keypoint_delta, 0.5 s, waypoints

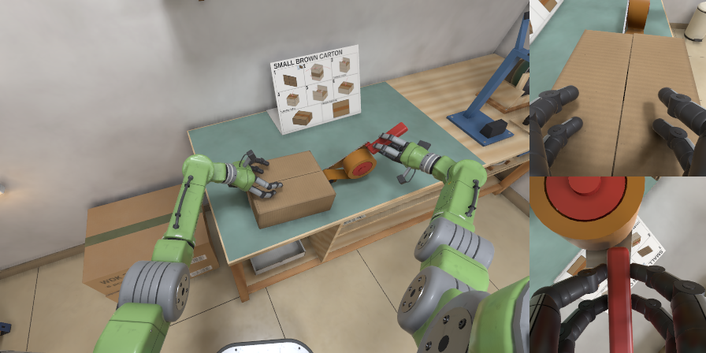R 391 614 618, -55 29 78, -66 -73 -20, 15, tips 19 -14 146, 18 17 146, -18 17 145, -18 -14 145. L 13 664 514, 75 57 35, 42 0 -91, 80, tips 19 49 147, 18 -48 147, -18 -46 146, -18 47 146. Base. Head -4 52. Camera 1516, 0 79 62, 100 0 0

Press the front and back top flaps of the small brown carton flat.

R482516495476475492502490500t500533480i500455468m500454467r500541474 L500512499500501498500502498t500501500i500500500m500495501r500504500 B500500500
